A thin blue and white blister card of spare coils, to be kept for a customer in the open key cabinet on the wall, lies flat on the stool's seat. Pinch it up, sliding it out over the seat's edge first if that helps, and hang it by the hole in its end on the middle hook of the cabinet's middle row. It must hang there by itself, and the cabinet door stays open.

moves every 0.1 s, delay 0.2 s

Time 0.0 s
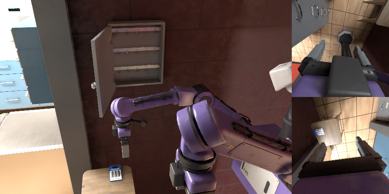C529 R474678448500600500518500402094e557619464 L522617332500600500482500598094e592608344

hold
R500501500 L500501500
R500505500e500505500 L500505500e500505500
R500510500e500510500 L500510500e500510500
R500517500e500517500 L500517500e500518500
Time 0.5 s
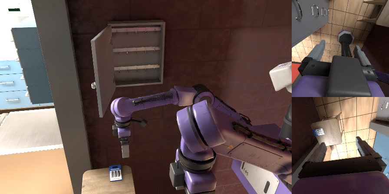C529 R474678448500600500518500402094e557620464 L522617332500600500482500598094e592608344

R500523500e500523500 L500523500e501523500
R500529500e500527500 L500529500e503525500
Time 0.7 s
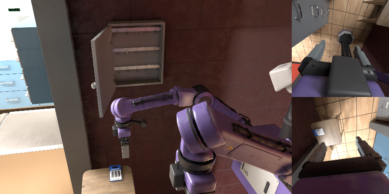C529 R474679448500600500518500402094e557620464 L522618332500600500482500598094e592609344

R500534500e500529500 L501534500e507524499
R500534500e500530500 L501535500e507525499
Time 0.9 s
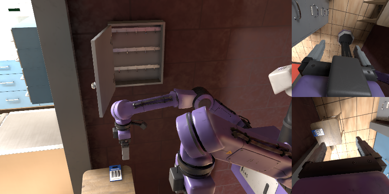C529 R474682448500600500518500402094e557623464 L522621332500600500482500598094e592612344

R501533500e500530500 L501533500e505527499
R501530500e500530500 L500531500e502529500
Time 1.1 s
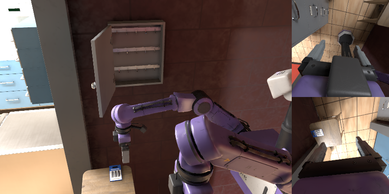C529 R474687448500600500518500402094e557628464 L522626332500600500482500598094e592616344

R500530500e500529500 L500530500e501529500
R500528500e500529500 L500529500e500529500
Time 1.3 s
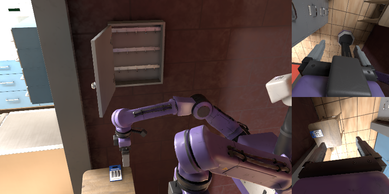C529 R474692448500600500518500402094e557632464 L522631332500600500482500598094e593619344

R500529500e500529500 L500529500e501529500
R500528500e500529500 L501528500e500529500
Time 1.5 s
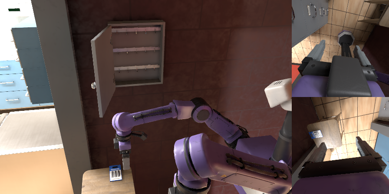C529 R475697448500600500518500402094e557637464 L522636332500600500482500598094e593624344

R500530500e500529500 L501529500e501529500
R500529500e500529500 L501529500e500529500
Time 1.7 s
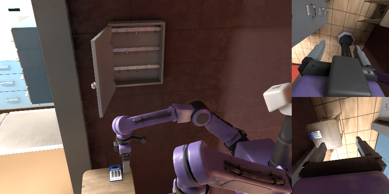C529 R474701448500600500518500402094e557641464 L522640332500600500482500598094e593628344

R500529500e500529500 L500529500e499530500
R500529500e500529500 L500529500e500530500
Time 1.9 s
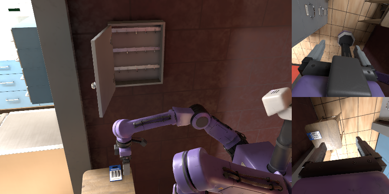C529 R474707448500600500518500402094e557648464 L522646332500600500482500598094e594635344

R500528500e500529500 L500529500e499530500
R500529500e500529500 L500529500e500530500
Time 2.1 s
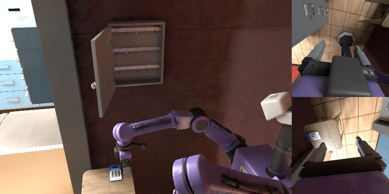C529 R474710448500600500518500402094e557650464 L522649332500600500482500598094e594637344

R500529500e500529500 L500529500e501529500
R500528500e500529500 L500528500e500529500
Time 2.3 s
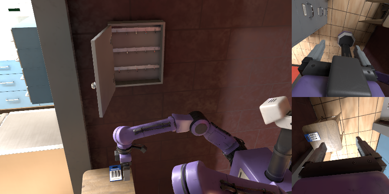C529 R474716448500600500518500402094e557657464 L522655332500600500482500598094e593644344

R500528501e500528500 L500528500e500529500
R500528500e500528500 L500528500e501528500
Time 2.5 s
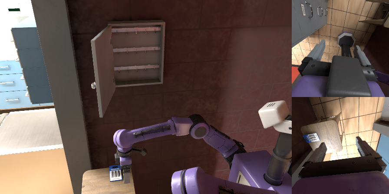C529 R474719448500600500518500402094e557659464 L522658332500600500482500598094e593646344

R501528500e500528500 L501528500e500528500
R501528500e500529500 L501529501e500529500
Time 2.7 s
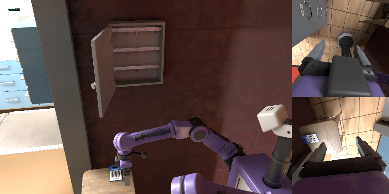C529 R474723448500600500518500402094e557663464 L522662332500600500482500598094e593650344

R501529500e500530500 L501529500e500531500
R500529500e500531500 L500529500e498532500
